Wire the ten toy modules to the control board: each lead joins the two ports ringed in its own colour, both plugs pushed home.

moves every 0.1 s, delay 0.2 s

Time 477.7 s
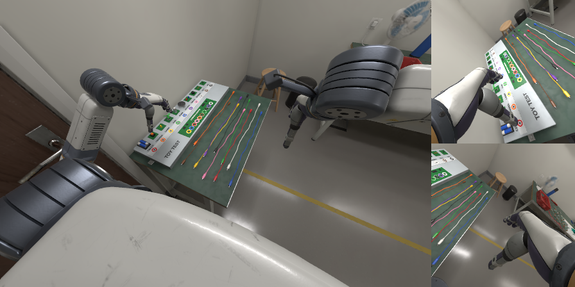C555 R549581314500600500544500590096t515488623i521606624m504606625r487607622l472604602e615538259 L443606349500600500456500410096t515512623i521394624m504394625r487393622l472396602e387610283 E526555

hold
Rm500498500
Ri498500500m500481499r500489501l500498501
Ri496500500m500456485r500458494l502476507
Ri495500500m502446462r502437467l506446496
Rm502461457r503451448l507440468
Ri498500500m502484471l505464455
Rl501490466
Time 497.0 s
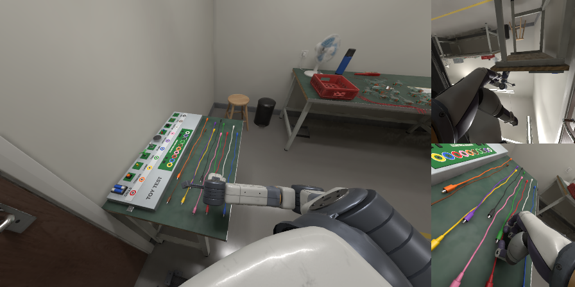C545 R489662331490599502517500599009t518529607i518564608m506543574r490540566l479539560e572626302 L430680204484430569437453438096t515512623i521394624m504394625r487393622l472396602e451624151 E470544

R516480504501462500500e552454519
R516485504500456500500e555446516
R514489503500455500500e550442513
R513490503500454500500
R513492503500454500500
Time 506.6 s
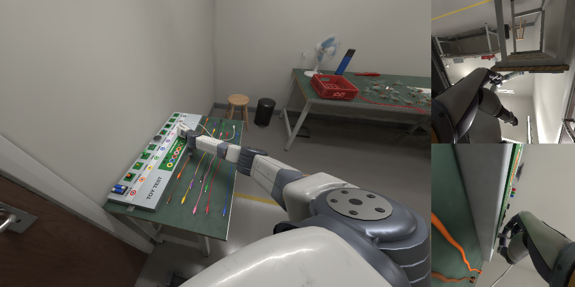C545 R454651428518544588403494522000t518536606i518557608m507545562r490543556l478541551e529607330 L430680204484430569437453438096t515512623i521394624m504394625r487393622l472396602e451625152 E470544

hold
hold
R502507501
R501503500
R500500500
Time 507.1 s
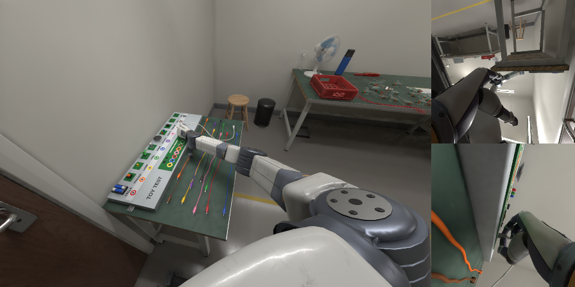C545 R453651428517544588403494522000t517537606i518557608m507545562r490543556l478541551e528607330 L430681204484430569437453438096t515512623i521394624m504394625r487393622l472396602e451625153 E470544

R500498500
R500497500
Rt503521486i505479484l500501500
Rt502517489i504482488m500500499r500501499
Rt501515491i503484490
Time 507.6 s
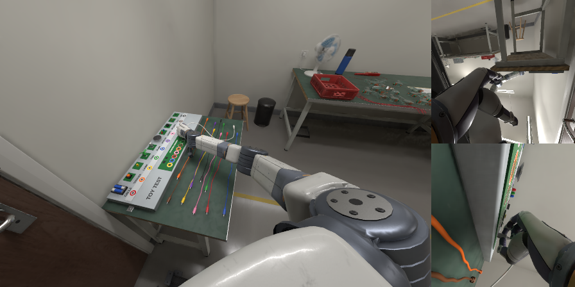C545 R453650427518544588403495523000t518536606i518556608m507545562r490543556l478542551e529606329 L430680203484430570437453438096t515512623i521394624m504394625r487393622l472396602e451625151 E470544

Rt502517489i504482488
R500499500t501509495i502490495
Rt500501500i500499500m500500501
R500500499t500498500i499502500
R500502500t500496500i499504500
Rt500493501i499508499m500499503r500499502l501499502
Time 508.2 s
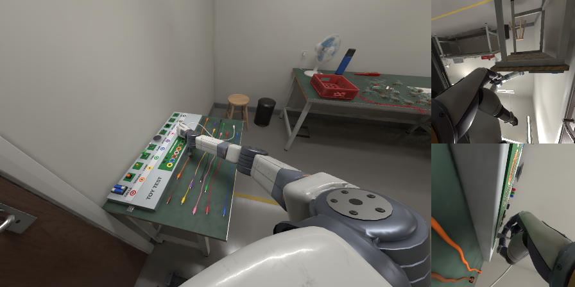C545 R453650427518544588403495523001t518535607i519557609m507545562r490544555l478542550e529606329 L430680204484430569437453438096t515512623i521394624m504394625r487393622l472396602e451625151 E470544

R500501500t500493502i499508499m500499506r500498506l500499502
R500497499t499498500i499504500m500500506r500498504l500499503
R500495497m500500506r500498506l501498506
R500487491t500501499i500499500m500500505r500500504l501499504
R501475481498500501500m500499504
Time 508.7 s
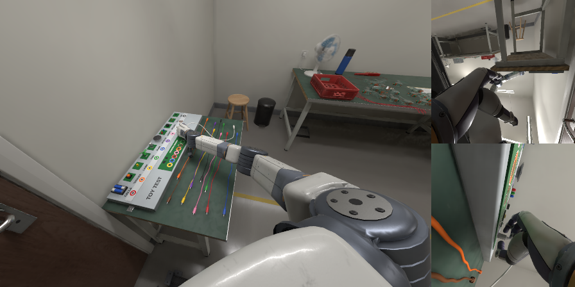C545 R453650427518544588403495523011t517529607i517566608m507544569r490541560l478541553e530606330 L430680204484430569437453438096t515512623i521394624m504394625r487393622l472396602e451625151 E470544

R504465467492500502500m500499503r500500502l500500502e539487513
R508462453484499503500
R512467442476499504500
R515475436471499505500r500499501
R516484434468499505500l501500501
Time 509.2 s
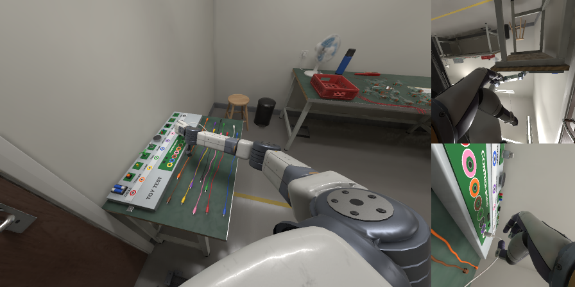C545 R455637413516555582403494523010t518529607i517565608m507543574r490541565l478540558e547600334 L430680204484430569437453438096t515512623i521394624m504394625r487393622l472396602e451624151 E470544

R517490433466499505500
R517497434466499505500l500499501e529490499
R517503435466499506500
R517511436466499506500
R516517437467499506500
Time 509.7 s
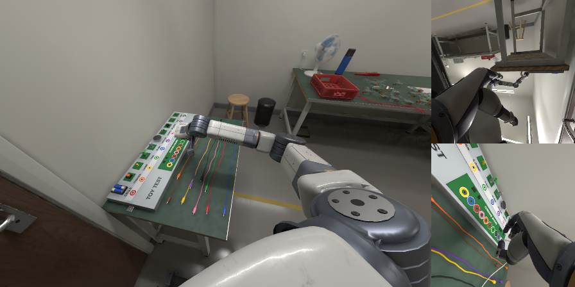C545 R462632379508590543403497523010t518529607i517565608m507543574r490540566l479539560e563595334 L430680204484430569437453438096t515512623i521394624m504394625r487393622l472396602e451624151 E470544

R514524443470499505500
R512529452475499504500
R510531464482500503500
R506528476490500502500
R503522488
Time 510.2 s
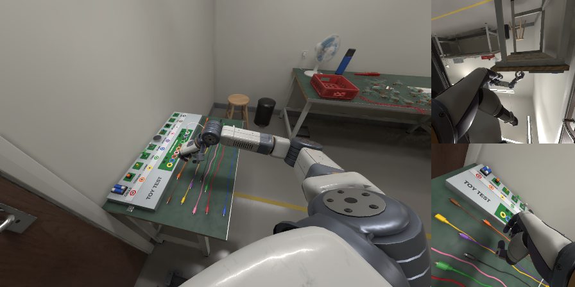C545 R468641352499600501402499522010t518529607i517565608m507543574r490540566l478539560e572599329 L430680204484430569437453438096t515512623i521394624m504394625r487393622l472396602e451625151 E470544

R501514495
R500507499
hold
hold
hold
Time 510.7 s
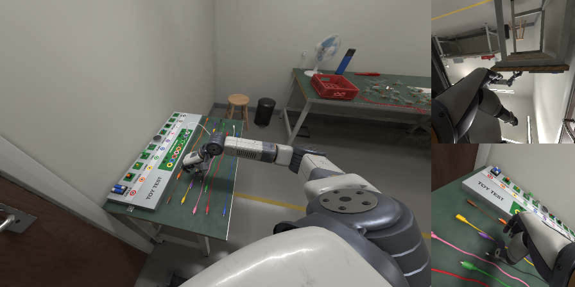C545 R470650345498600492402499522010t518529607i517565608m507543574r490540566l478539560e575602326 L430680204484430569437453438096t515512623i521394624m504394625r487393622l472396602e451625151 E470544

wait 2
R500504498496500500500
R499508494491500501500
R497512487482500503500
R496515482476500505500
R496520483478500505500
R498523487484500503500
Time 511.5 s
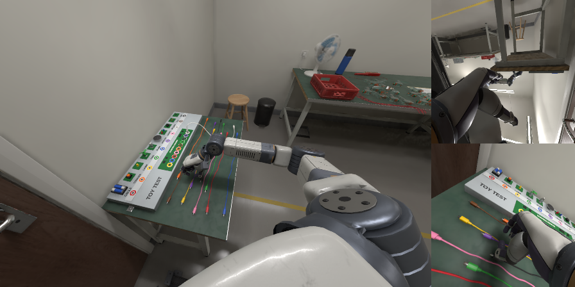C545 R469654341495597477402500522010t518529607i517565608m507543574r490540566l478539560e573605325 L430680204484430569437453438096t515512623i521394624m504394625r487393622l472396602e451625151 E470544

R499518493491500502500
R500510497
R504503500500500500500
R508501499
R511500498
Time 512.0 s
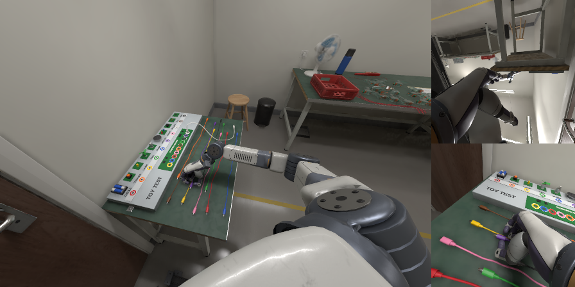C545 R468661336491590458402500521010t518529607i517565608m507543574r490540566l478539560e572609322 L430680204484430569437453438096t515512623i521394624m504394625r487393622l472396602e451625151 E470544

R511500497
R511500498
R510499499
R506496500
R500491501501499500500e501493505
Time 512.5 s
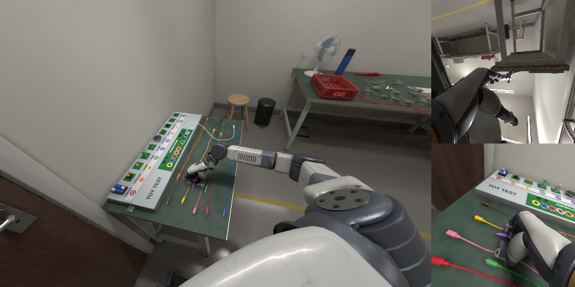C545 R472661335491591458402500521010t518529607i517565608m507543574r490540566l478539560e576608321 L430680204484430569437453438096t515512623i521394624m504394625r487393622l472396602e451625151 E470544

R496484506506495499500
R494478511513491499500
R495477515518487499500
R496480516520485498500
R497486515518486498500
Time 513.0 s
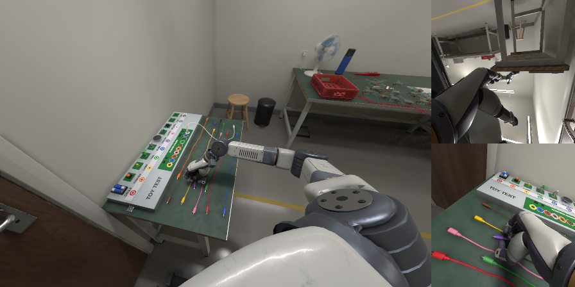C545 R473656337494594465401500516010t518529607i517565608m507543574r490540566l478539560e576604324 L430680204484430569437453438096t515512623i521394624m504394625r487393622l472396602e451624151 E470544

R497492511514490499500
R499498506508494500500
R500500503
R500501501
hold
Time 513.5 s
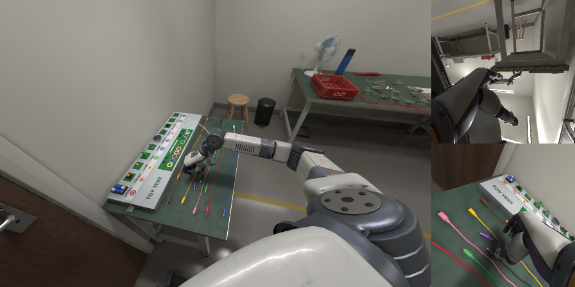C545 R472650344500600490400500496010t518529607i517565608m507543574r490540566l478539560e573600327 L430680204484430569437453438096t515512623i521394624m504394625r487393622l472396602e451624151 E470544

hold
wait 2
R500504498497501500500
R500509494492501499500
R499515487482502499500
R499520481475502499500
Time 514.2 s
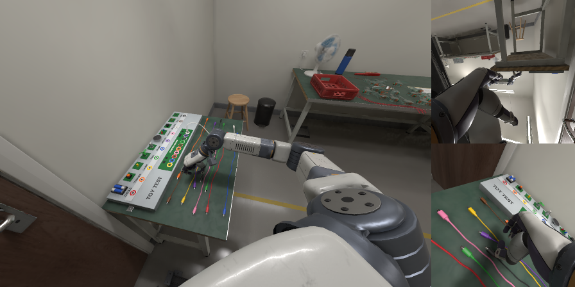C545 R472651344500599488400500496010t518529607i517565608m507543574r490540566l478539560e573601327 L430680204484430569437453438096t515512623i521394624m504394625r487393622l472396602e451624151 E470544

R499525482477502499500
R499526489485501500500
R500520495493501500500
R500511498
hold
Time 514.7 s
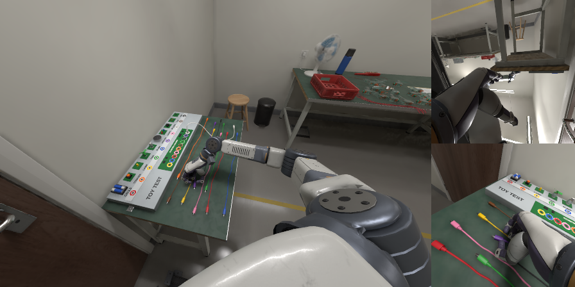C545 R471661336501591459400500499010t518529607i517565608m507543574r490540566l478539560e568608325 L430680204484430569437453438096t515512623i521394624m504394625r487393622l472396602e451624151 E470544

hold
R501503500
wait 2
Rt500505500i501496501
hold
Ri500498501
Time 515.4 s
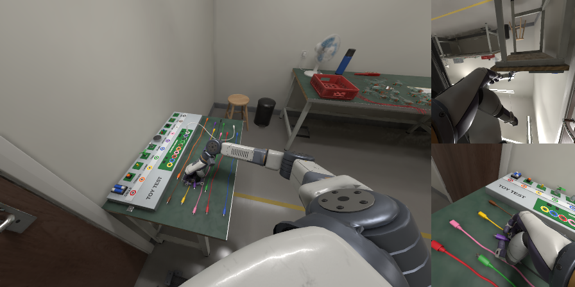C545 R471662336500591458400499499008t518530607i518564607m507543574r490540566l478539560e568608325 L430680204484430569437453438096t515512623i521394624m504394625r487393622l472396602e451625151 E470544

Ri499501500
Rt499502500
Rt500498499i500499500
Rt500499499i500496500m500500499l501500499
Rt501503497i501493498m500500497r500500497l501500497
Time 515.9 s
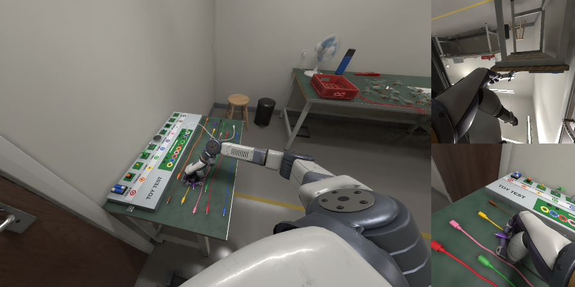C545 R471662336500591458400499499004t517534607i518564607m507543574r490540566l478539560e568608325 L430680204484430569437453438096t515512623i521394624m504394625r487393622l472396602e451625151 E470544

Rt501507496i502490496m500500497
Rt500503501i500502501m499500502r500500501l500500501
Rt500498502i500501502
Rt500501500i500498500m500501500r500501500l500501500
Rt501505497i501493498m500500497r500500497l501500497
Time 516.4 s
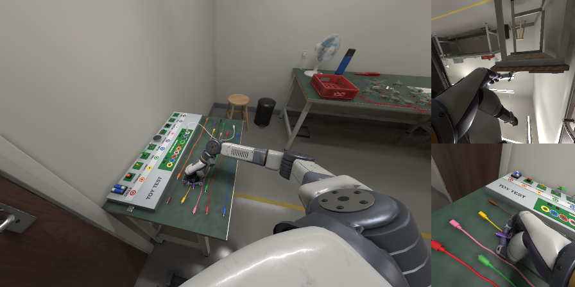C545 R471663336500591458400500499000t518536606i519560606m506543574r490540565l479539559e568608325 L430680204484430569437453438096t515512623i521394624m504394625r487393622l472396602e451624151 E470544

Rt501508496i501492497l501500497
R501500500m500500497r500500497l501500497
R502496500m500500497r500500497
R500484505501500499500m500500497l500500498
R497466513504500500500t500506497i501494498m500500497r500500497l500500498
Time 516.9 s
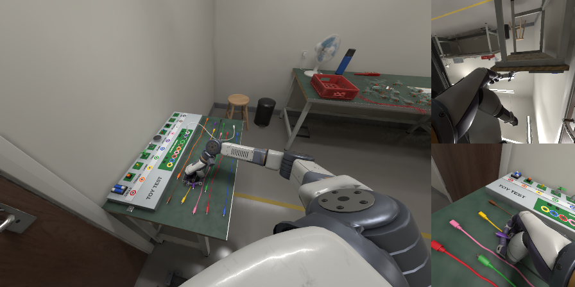C545 R471662336500591458400500499000t518537605i519559606m506543569r491540561l479539555e568608325 L430680204484430569437453438096t515512623i521394624m504394625r487393622l472396602e451624151 E470544

R492452526511501499500t500503499i501496499m500500497l500500498
R489448539521503498500t500502499i501497499m500500497r499501498l500501498
R486453550529504498500t500503499i500497499
R485461557534505498500m500501498r500501499l500501499e489473518
R483470562537505497500t500504498i500496498r500501499l500501499
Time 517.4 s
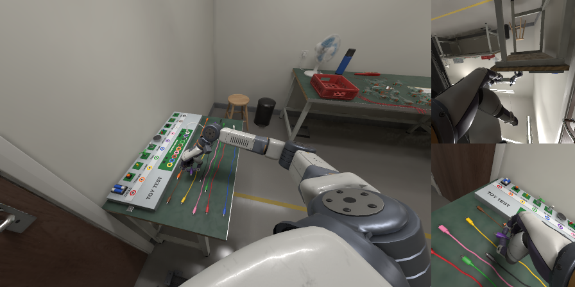C545 R468642351502598481400502503000t518536606i519558607m506543565r490540558l479540552e566599331 L430680204484430569437453438096t515512623i521394624m504394625r487393622l472396602e451624151 E470544

R482476565539506497500t500505498i501495498
R482484566540506497500t500506497i501494497m500501499r500501499l500501499
R482490567541506497500t501507497r500501499
R481497568542506497500t501508496i501493496r500501499
R481504569543506497500t501509495i502492496r499501499
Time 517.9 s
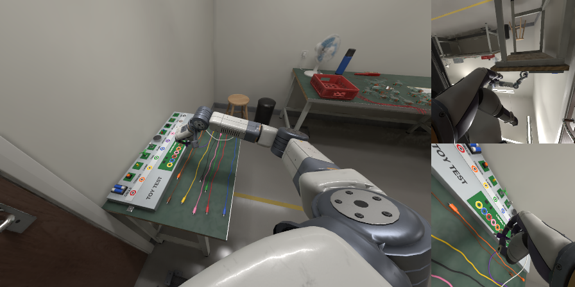C545 R461632381508593537401503513000t518536606i518558607m506545563r490542557l478541551e560592336 L430680204484430569437453438096t515512623i521394624m504394625r487393622l472396602e451624151 E470544

R482514566541506497500
R483523559537505498500
R487530544527503498500r500501500
R492533528516501498500
R497528514
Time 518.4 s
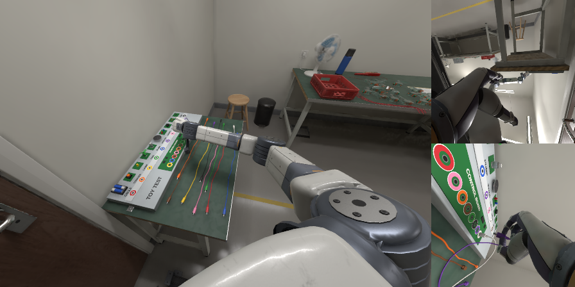C545 R453634415517552584403496523000t518537606i520558607m506545563r490543556l478542551e544599335 L430680204484430570437453438096t515512623i521394624m504394625r487393622l472396602e451624151 E470544

R499520504
R500510501
hold
hold
hold
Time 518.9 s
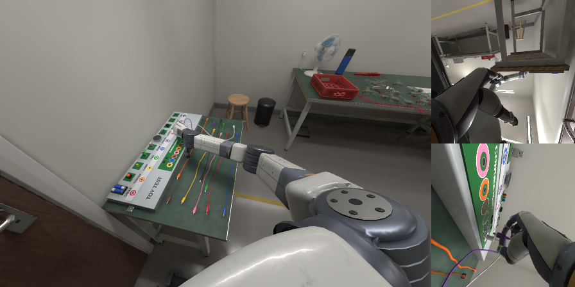C545 R451643420519544588403495523000t518537606i520558607m506545563r490543556l478542551e535606331 L430680204484430569437453438096t515512623i521394624m504394625r487393622l472396602e451624151 E470544

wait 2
R501506499t502513493i502487493
R502511499501500501500t502517490i502484490
R502513499t502516491i503486492
R501509499t501512493i502490494m500500499
R500506499t501508496i501493496r500500499
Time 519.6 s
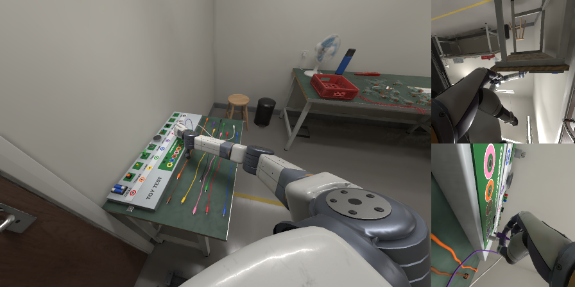C545 R452646420518544588403495523000t518537606i519558607m506545563r490543556l478542551e535608329 L430680204484430569437453438096t515512623i521394624m504394625r487393622l472396602e451624151 E470544

R500505500
R500506500
R500506500t501509495i501491496m500500501
R500506500t502511494i502490495
Rt502513492i502488493
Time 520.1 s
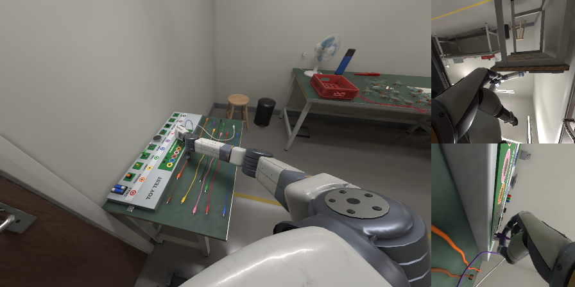C545 R452648420518543588403494523000t517537606i518558608m506545562r490543555l478542551e534609329 L430680204484430569437453438096t515512623i521394624m504394625r487393622l472396602e451625152 E470544

R500504500t503515492i503486492
Rt503516490i503485490
Rt504518489i504483489
R501504500t504522486i504480486
R502506500t504522485i504479485
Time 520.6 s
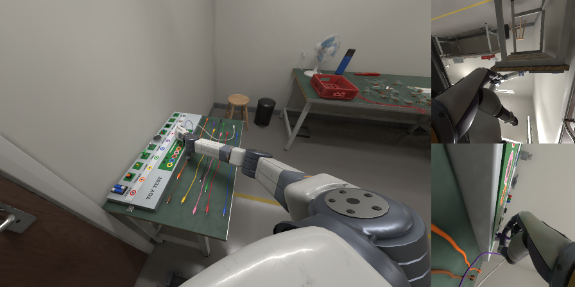C545 R452649420518543588403494523000t517537606i519558608m506545563r490543555l478542551e534609329 L430680204484430569437453438096t515512623i521394624m504394625r487393622l472396602e451625152 E470544

R502507500t505523484i505478484
R503510500
R503511501
R503513501
R503512500
